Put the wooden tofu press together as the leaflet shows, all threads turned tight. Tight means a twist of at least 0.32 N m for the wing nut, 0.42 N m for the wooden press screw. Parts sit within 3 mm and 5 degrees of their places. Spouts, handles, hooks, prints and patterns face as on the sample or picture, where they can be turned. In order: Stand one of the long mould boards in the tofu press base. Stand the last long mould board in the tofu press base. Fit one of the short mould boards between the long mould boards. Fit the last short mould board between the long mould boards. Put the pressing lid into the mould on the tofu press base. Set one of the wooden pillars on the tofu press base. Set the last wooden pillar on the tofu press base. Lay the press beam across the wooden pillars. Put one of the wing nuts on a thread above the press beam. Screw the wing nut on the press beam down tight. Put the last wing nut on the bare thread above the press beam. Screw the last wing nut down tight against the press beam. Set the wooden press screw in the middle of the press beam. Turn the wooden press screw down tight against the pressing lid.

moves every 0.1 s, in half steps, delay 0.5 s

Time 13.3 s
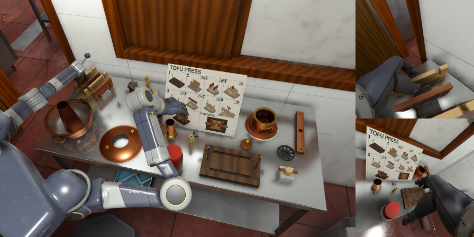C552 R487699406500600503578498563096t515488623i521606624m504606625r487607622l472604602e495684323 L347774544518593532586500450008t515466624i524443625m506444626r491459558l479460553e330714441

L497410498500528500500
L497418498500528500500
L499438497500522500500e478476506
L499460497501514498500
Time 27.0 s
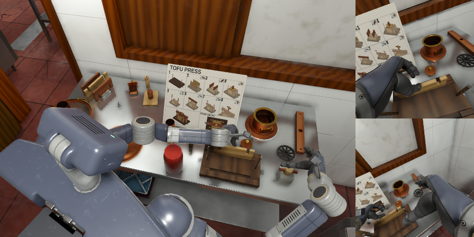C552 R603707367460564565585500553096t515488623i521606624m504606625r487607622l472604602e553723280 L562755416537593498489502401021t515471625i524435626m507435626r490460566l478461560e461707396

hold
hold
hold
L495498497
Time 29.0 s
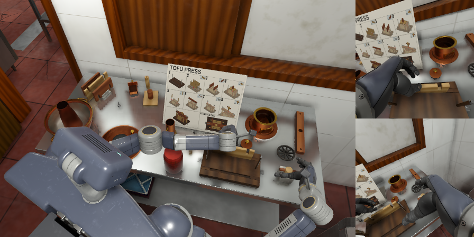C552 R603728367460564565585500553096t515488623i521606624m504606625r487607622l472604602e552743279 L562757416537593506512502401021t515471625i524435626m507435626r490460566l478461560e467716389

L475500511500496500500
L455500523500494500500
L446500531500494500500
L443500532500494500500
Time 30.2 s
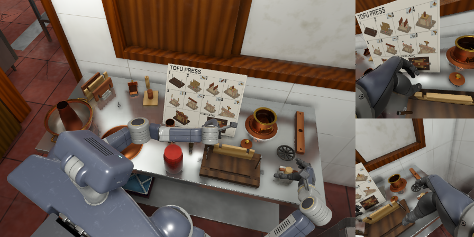C552 R603729366460564565585500553096t515488623i521606624m504606625r487607622l472604602e553744279 L541758428536593510522502402021t515471625i524435626m507435626r490460566l478461560e453724407

L404502556500486500500e423516525
L404502556500486500500e425514519
L404500556500488500500e425512515
L402502555500488500500e422512511
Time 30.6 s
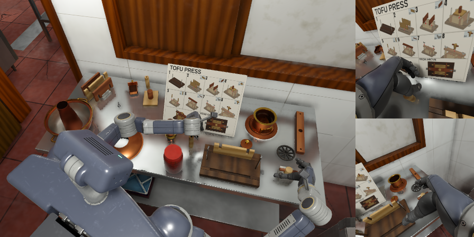C552 R603729367460564565585500553096t515488623i521606624m504606625r487607622l472604602e553744279 L520759441535593514531502405021t515471625i524435626m507435626r490460566l478461560e437728418

L402502555500486500500e427510507
L405502554498486499500e430510502
L405502554498488499500e430508497
L404502556500488500500e432506494
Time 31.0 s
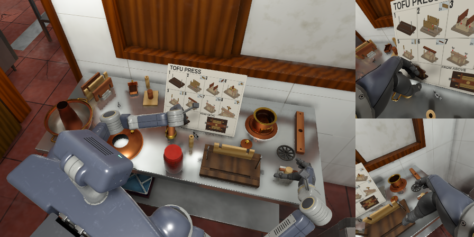C552 R603729367460564565585500553096t515488623i521606624m504606625r487607622l472604602e553744279 L499759453534593517540502409021t515471625i524435626m507435626r490460566l478461560e419732424

L404502556502486501500e436506491
L404500556500486500500e440506489
L403500553500488500500e442502488
L403502553500488500500e446502486
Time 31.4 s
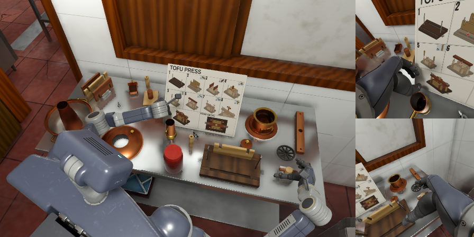C552 R603729367460564565585500553096t515488623i521606624m504606625r487607622l472604602e553744279 L479760466533593519549501413021t515471625i524435626m507435626r490460566l478461560e402735425

L404502556500486500500e453502485
L404502556500486500500e458498485
L405502554500488500500e460496486
L405500554500488500500e464496486
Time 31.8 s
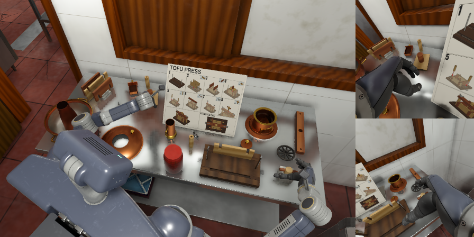C552 R603729367460564565585500553096t515488623i521606624m504606625r487607622l472604602e553744279 L458760478530593523557501418021t515471625i524435626m507435626r490460566l478461560e387736423

L405500554500486500500e469492489
L405500554500486500500e475492491
L404500556502486501500e479492493
L405502554502486501500e482490495
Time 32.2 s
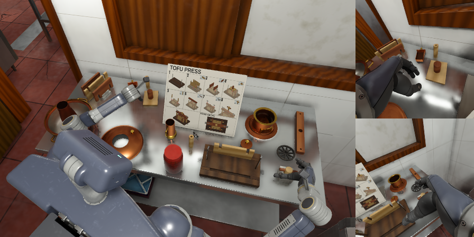C552 R603729367460564565585500553096t515488623i521606624m504606625r487607622l472604602e553744279 L437761490528593525565501424021t515471625i524435626m507435626r490460566l478461560e376736419

L405502554500488500500e488488498
L405500554501488498500e494484503
L405500554501486498500e500480509
L406502552500486500500e505478512
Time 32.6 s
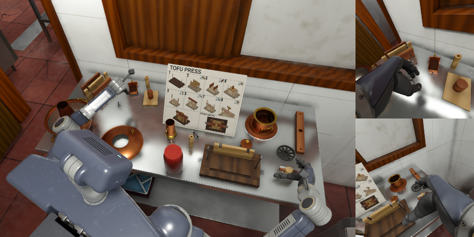C552 R603729367460564565585500553096t515488623i521606624m504606625r487607622l472604602e553744279 L413761504525593528573501432021t515471625i524435626m507435626r490460566l478461560e367734416

L410500553502488501500e512476516
L413500552502488501500e520474518
L418502548502488501500e528472523
L426504541502488501500e536472525
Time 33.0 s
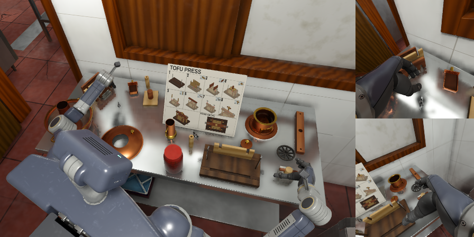C552 R603729367460564565585500553096t515488623i521606624m504606625r487607622l472604602e553744279 L395762515523593530579500438021t515471625i524435626m507435626r490460566l478461560e365732416

L450512527e530480520
L477520512500496500500
L494516503
hold
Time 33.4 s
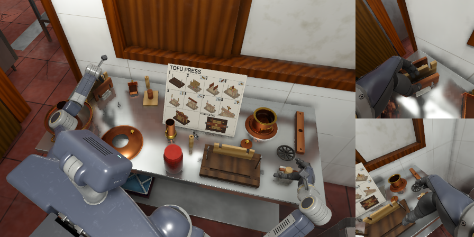C552 R602729367460564565585500553096t515488623i521606624m504606625r487607622l472604602e553744279 L375762527520593531584500446021t515471625i524435626m507435626r490460566l478461560e367727419

R499498497 L499498497502500501500
hold
hold
hold
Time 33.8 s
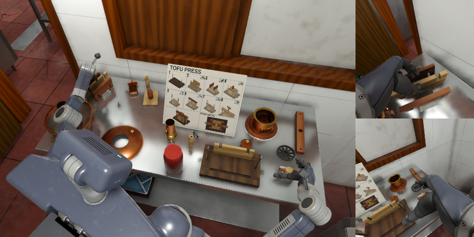C552 R602729367460564565585500553096t515488623i521606624m504606625r487607622l472604602e553744279 L366766532519593532587500450021t515471625i524435626m507435626r490460566l478461560e373723423

hold
L502500497
L505502496
hold
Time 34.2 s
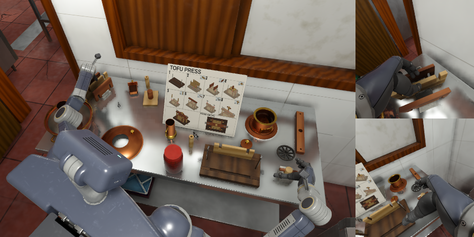C552 R602728367460564565585500553096t515488623i521606624m504606625r487607622l472604602e553744279 L366766533519593533587500450021t515471625i524435626m507435626r490460566l478461560e373723423

hold
L499508497
L499518497
L499524497
L499524497
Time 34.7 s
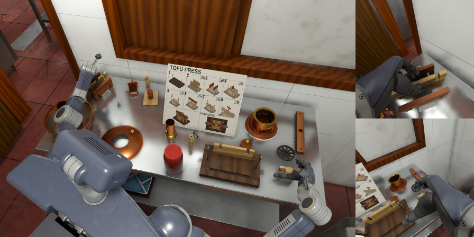C552 R603729367460564565585500553096t515488623i521606624m504606625r487607622l472604602e553744279 L366766532518593533587500450021t515471625i524435626m507435626r490460566l478461560e373723423

L499522497
L499518497
L499510497
hold
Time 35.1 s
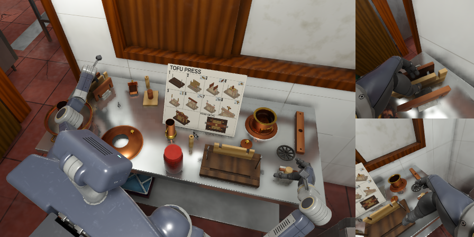C552 R603729367460564565585500553096t515488623i521606624m504606625r487607622l472604602e553744279 L366769532519593533587500450021t515471625i524435626m507435626r490460566l478461560e373724423

hold
hold
hold
hold
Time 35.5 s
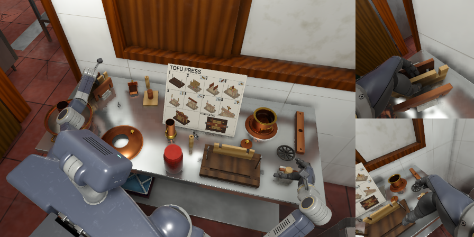C552 R603729367460564565585500553096t515488623i521606624m504606625r487607622l472604602e553744279 L366774532519593533587500450021t515471625i524435626m507435626r490460566l478461560e374726423

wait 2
Lt500493500i499506500m500506500
hold
Lt500493500i500507500m499506500
Lt500494499i500507499m499506499
Lt500497499i500502499m500502499
Lt500492497i499503498m500503498r500500499l501500499
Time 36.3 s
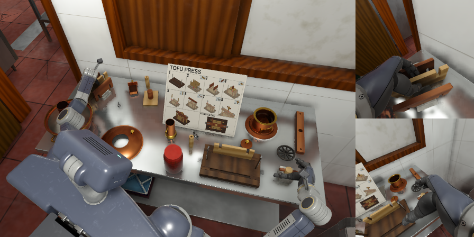C552 R603729367460564565585500553096t515488623i521606624m504606625r487607622l472604602e553744279 L366774532519593533587500450021t515471625i524435626m507435626r490460566l478461560e374726423

Lt501488496i499504498m500504498r500500497l501500497
Lt501486495i499506498m500506497
Lr500500497l501500497
L499496497t501488496r500500497l501500498
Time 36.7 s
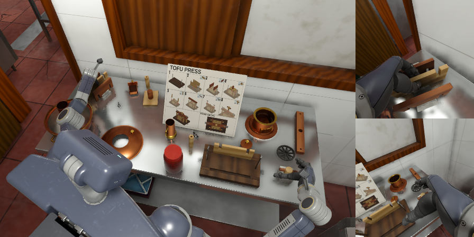C552 R603729367460564565585500553096t515488623i521606624m504606625r487607622l472604602e553744279 L366774532519593533587500450009t515466625i524442626m506442626r490460566l478461560e374726423

Ll500500498
Lr500500497l500500498
hold
L499490497r500499497l500499498
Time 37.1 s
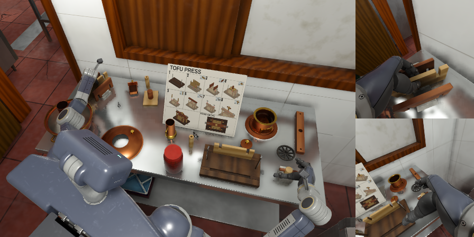C552 R603729367460564565585500553096t515488623i521606624m504606625r487607622l472604602e553744279 L366774532519593533587500450008t515464624i524442625m507441625r490460563l479461557e374726423

L499476497
L499458497
L500442496t502488496r499499499l500499498
L504424493500502500500
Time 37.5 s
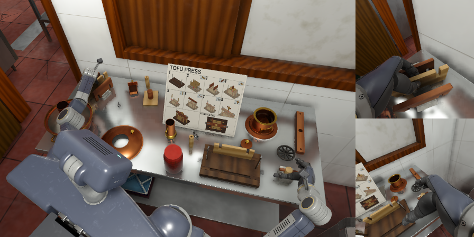C552 R603729367460564565585500553096t515488623i521606624m504606625r487607622l472604602e553744279 L366774532519593533587500450008t515464624i524442625m507442625r490460560l479461554e374726423

L509410489
L519402483500504500500i498507498r500499499e484462500
L531400474500506500500e480462498
L544406463500508500500e479474493
